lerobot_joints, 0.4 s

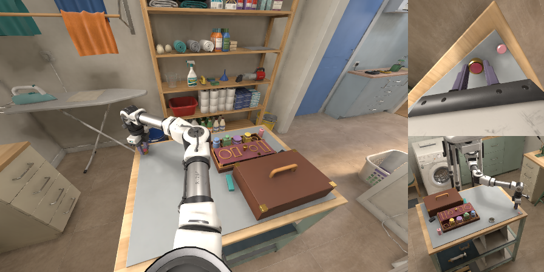R joints 20 94 -93 68 -85 89 -13, 856 157 42, 0 1 -100, 88 -48 -1, 33. Torso joints 615. Base. Camera 254 -22 568, 75 -20 -62, -26 -97 0
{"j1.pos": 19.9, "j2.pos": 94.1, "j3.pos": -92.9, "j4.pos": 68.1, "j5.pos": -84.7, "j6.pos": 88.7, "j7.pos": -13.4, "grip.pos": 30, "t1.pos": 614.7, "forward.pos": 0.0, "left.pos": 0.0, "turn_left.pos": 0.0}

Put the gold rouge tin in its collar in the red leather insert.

{"j1.pos": 26.7, "j2.pos": 99.8, "j3.pos": -88.8, "j4.pos": 73.2, "j5.pos": -80.6, "j6.pos": 93.7, "j7.pos": -13.0, "grip.pos": 20, "t1.pos": 614.7, "forward.pos": 0.1, "left.pos": -0.2, "turn_left.pos": 0.0}
